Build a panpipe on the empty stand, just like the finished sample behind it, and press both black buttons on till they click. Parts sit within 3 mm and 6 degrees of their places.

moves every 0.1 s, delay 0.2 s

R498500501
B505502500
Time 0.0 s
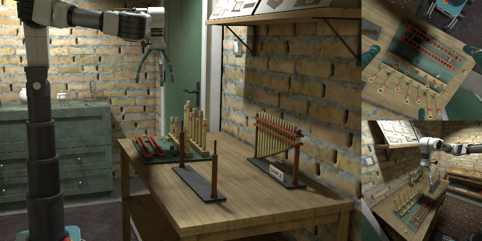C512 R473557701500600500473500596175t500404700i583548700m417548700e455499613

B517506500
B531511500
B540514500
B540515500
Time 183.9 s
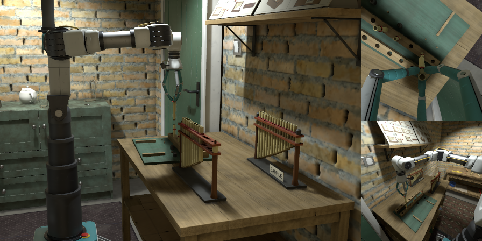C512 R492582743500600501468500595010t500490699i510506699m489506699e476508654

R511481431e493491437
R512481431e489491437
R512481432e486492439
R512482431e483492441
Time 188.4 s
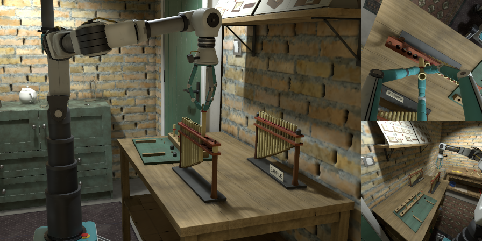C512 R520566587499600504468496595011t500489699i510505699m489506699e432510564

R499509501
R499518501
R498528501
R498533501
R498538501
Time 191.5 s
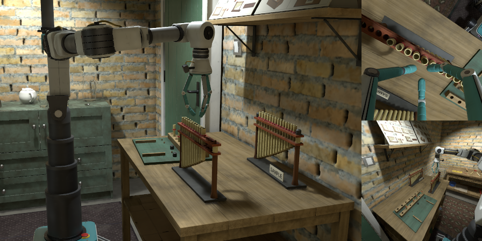C512 R517576612499600503468497595025t500482699i516509700m484509699e436512567

R486514574e528497525
R486519573500500500500
R487523572
R487526571499499499500
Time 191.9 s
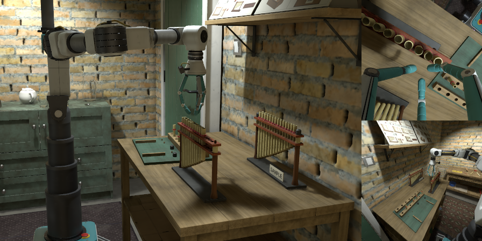C512 R513579636499600502468497595025t500482699i516509700m484509699e445510574

R487527571
R486528571
R486528570e530507543
R487529570e528507544
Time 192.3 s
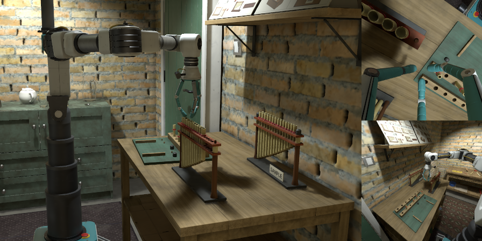C512 R510587659499600501467499595025t500482699i516509700m484509699e455512585

R487528570e527508548
R487528570500500500500e525510550
R488526566
R489524559
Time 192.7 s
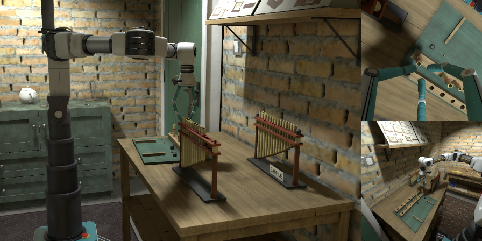C512 R506596682500600501467499594025t500482699i516509700m484509699e466515600

R490519547500500499500
R493513534
R495508520
hold
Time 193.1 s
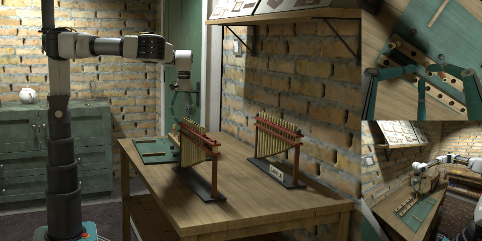C512 R503604701499600500467500594025t500482699i516509700m484509699e472519616

hold
hold
hold
R499506500
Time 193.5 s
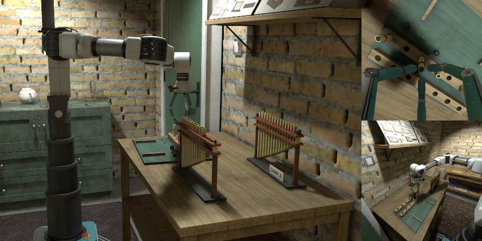C512 R502606706500600500467500594025t500482699i516509700m484509699e473520620

R499512500
R498517500
R498518500
R498517500
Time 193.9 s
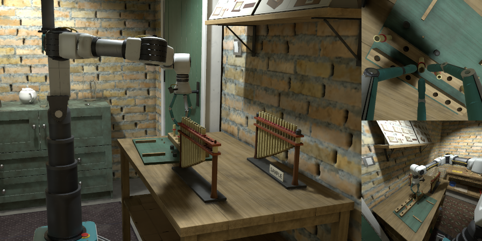C512 R502608706500600500467500594025t500482699i516509700m484509699e473521620

R499514501
R499510501
R499506501500501500500
hold
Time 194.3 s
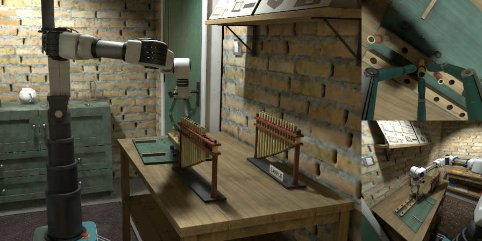C512 R502613706500600500467500594025t500482699i516509700m484509699e473524621

Rt500502500i497498500m502499500
Rt500505500i495497500m504498500
Rm504498500
Rt500505500i495497500m504498500
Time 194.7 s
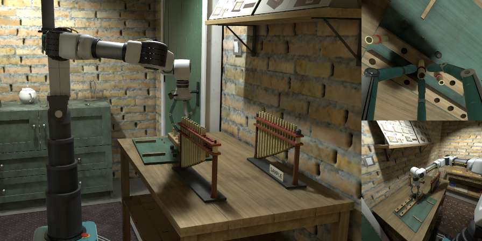C512 R502614706500600500468500595022t500483699i515509700m485509699e473525621

Rt500505500i495497500m504498500
Ri495497500m504498500
Rt500502499i496498498m504498498
Rt500506497i491495495m509495496
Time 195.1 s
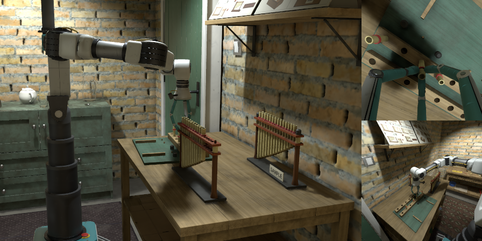C512 R502614706500600500468500595012t500488700i510506700m488507700e473525621

Rt500509496i487492494m513492494
Ri488493495m512493495
hold
hold
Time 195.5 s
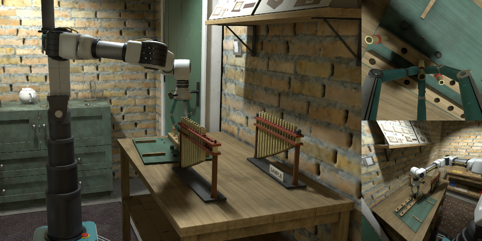C512 R502614706500600500468500595010t500489699i509505699m489506699e473525621

R499491501e500490498
R499480500
R499466498
R499457494
R502453482
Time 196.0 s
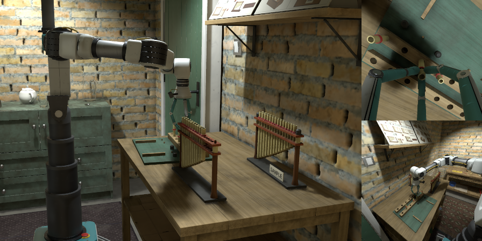C512 R502611706500600500468500595010t500489699i509506699m489506699e473523621

R504453469
R506454456e486474461
R508455448
R509458442
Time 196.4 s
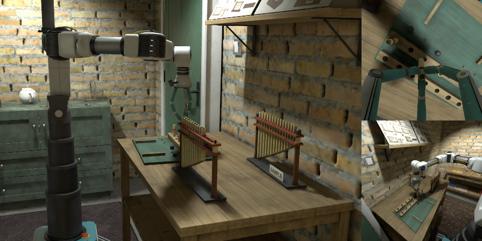C512 R503597701500600500468500595010t500489699i509506699m489506699e472516615

R509461438
R509463436
R510463435e473486458
R510464435e472488460
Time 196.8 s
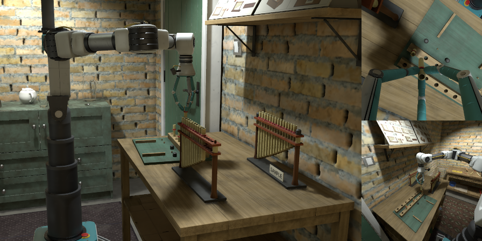C512 R506583683500600501468499595010t500489699i509506699m489506699e465510600

R510464436e472488464
R509465436
R509466435
R510466435
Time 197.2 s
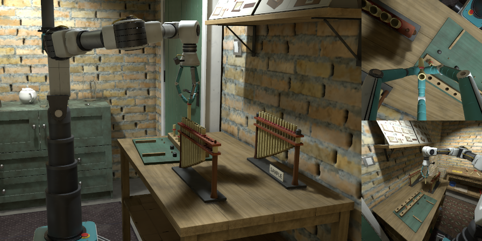C512 R510571662500600501468499595010t500489699i509506699m489506699e456506587

R510469434
R510476432e476498477
R511483429i489492495m513494495e476499478
R511490427
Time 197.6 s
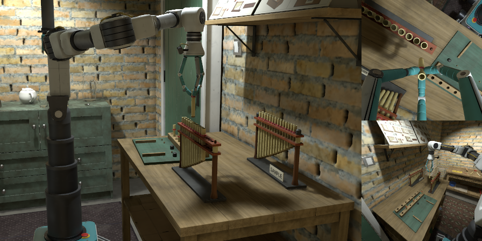C512 R513560640500600501468499595010t500489699i509506699m489506699e447505577

R511494426
R511496426
R510497427
R510499430
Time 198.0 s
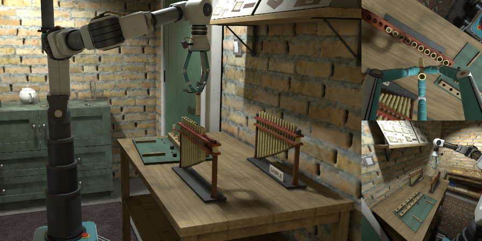C512 R516556620500600501468499595010t500489699i509505699m490506699e440505570

R509503435
R507513446
R505523457
R503527472
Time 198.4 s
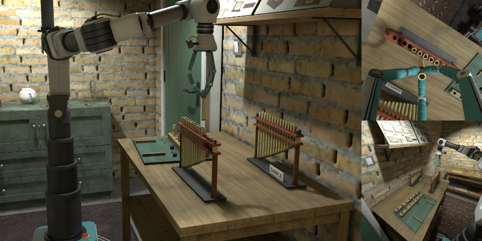C512 R521555593500600501468499595010t500489699i510505699m490506699e435507567

R501525485e495504497
R500517494e498499499
R499509499499500499500e498499499
hold
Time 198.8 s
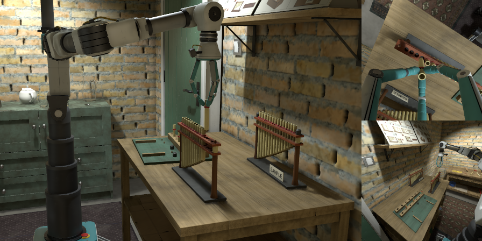C512 R522563582499600501468499595010t500489699i510505699m490506699e433510565

R498501501
hold
hold
Ri488493495m511493495
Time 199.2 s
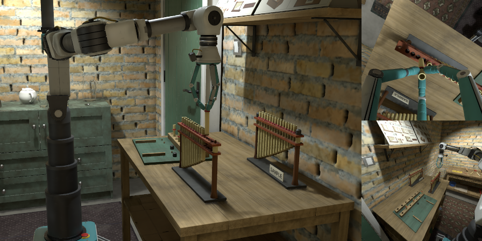C512 R523565581500600500468500595010t500489699i510505699m490506699e432509565

hold
R498499501
hold
hold
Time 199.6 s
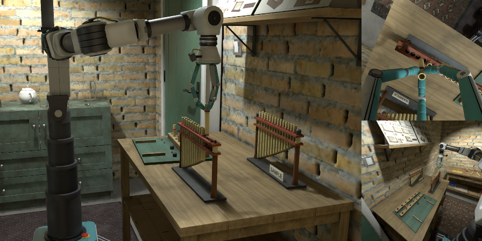C512 R523565581500600500468500595010t500489699i509505699m490506699e432509565

R498500502
R498502503501500501500
R497504504
R497505504501500501500
R497506504501500501500
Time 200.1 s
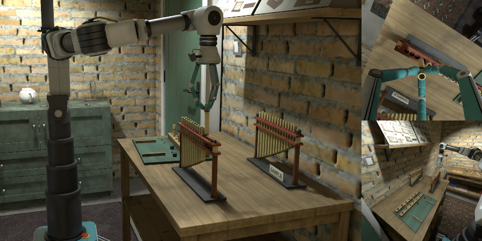C512 R522565581500600501468499595010t500489699i509505699m490506699e432509565

R498506503
R498506502
R498507501
R498506501
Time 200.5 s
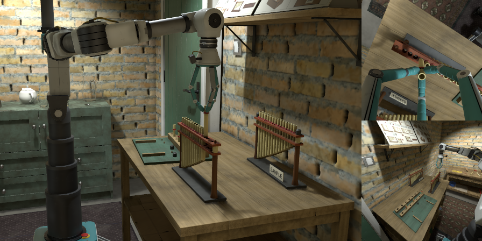C512 R522567582499600502468498595010t500489699i509505699m490506699e433510565

hold
hold
hold
hold
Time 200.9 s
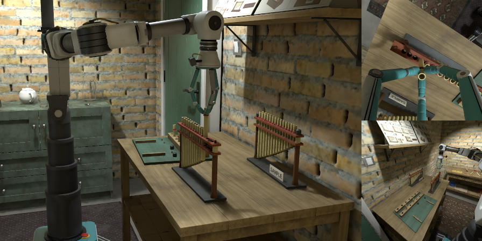C512 R522569582498600502468498595010t500489699i509505699m490506699e433510565

R498508501
R498516501
R498524501
R499529501
R499534501
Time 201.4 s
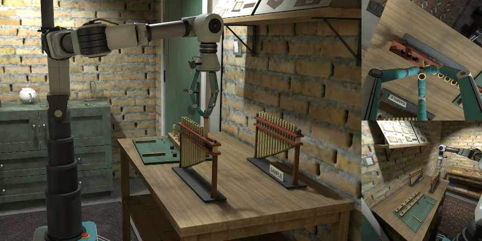C512 R522572583498600502468498595010t500489699i509505699m490506699e432511564

R499536501
R498532500
R498525500t500506498i491495496m509496497
R498515501t500502499i497498499m503498499
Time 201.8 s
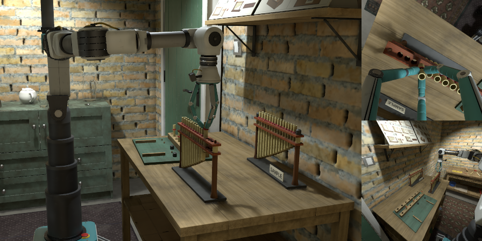C512 R522582583498600502468498595010t500489699i509505699m490506699e432513564

Rt500499500i501500500m499500500
Rt500499500i501501500m499501500
Rt500498500i502501500m499501500
Rt500498500i502501500m498501500
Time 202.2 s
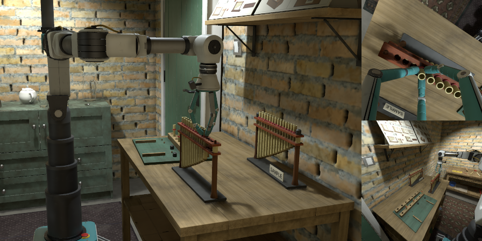C512 R522587582498600502468498595013t500488699i510506699m488506699e432514564

Rt500497500i502501500m497501500
Ri503502500m498501500
Rt500498500m499501500
Ri502501500m499501500
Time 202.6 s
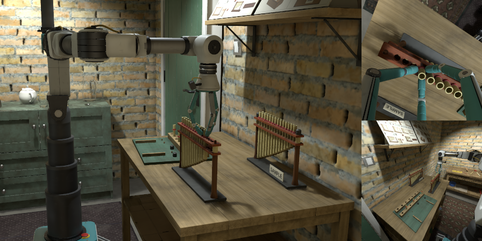C512 R522587583498600502468498595017t500485699i512507699m486508699e432514564

Rt500499500
Rt500499501
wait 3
R498491501
R498482502t500499500
R497471509
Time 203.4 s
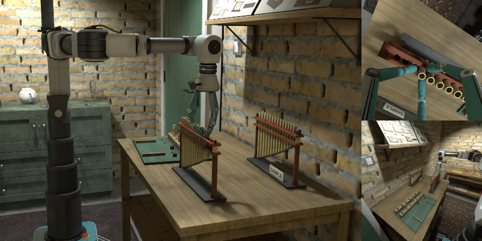C512 R522587583498600502468498595023t500482700i515509700m485509699e432514564

R496466518
R495470531
R493478542e507492506
R491491554e509493507
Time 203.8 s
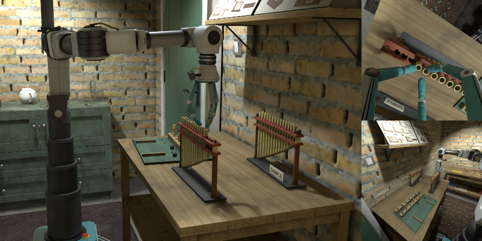C512 R521578586499600502468498595023t500481700i515509700m485509699e432513564

R490500563e513496509
R488507569500500500500e515497511
R488509571
R488510572
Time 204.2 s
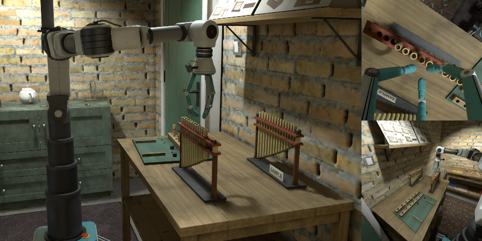C512 R519575603499600501468498595023t500481700i515509700m485509699e435511566

R488510572500500500500
R488511572
R488513570500500499500e525498523
R488520567e525499524
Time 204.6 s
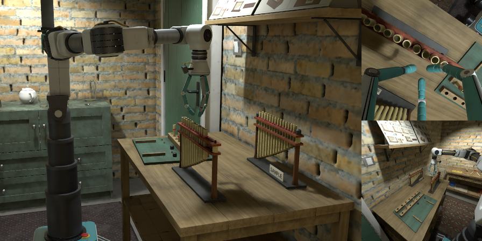C512 R516578626499600501468499595023t500481700i515509700m485509699e441511571

R489528563
R489535561
R490540559500500500500
R490542559
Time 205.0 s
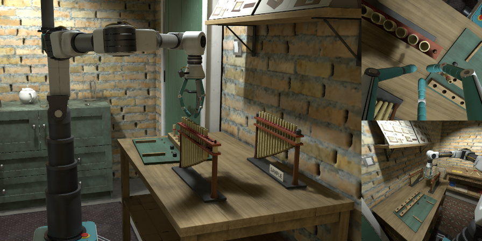C512 R513585647500600500468500595023t500481700i515509700m485509699e450511579

R490542558
R490540554e522513532
R491536548
R492528538
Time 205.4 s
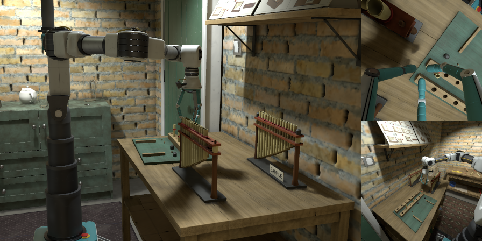C512 R511598666499600500468500595023t500481700i515509700m485509699e459516590

R494520527
R496512516
hold
hold
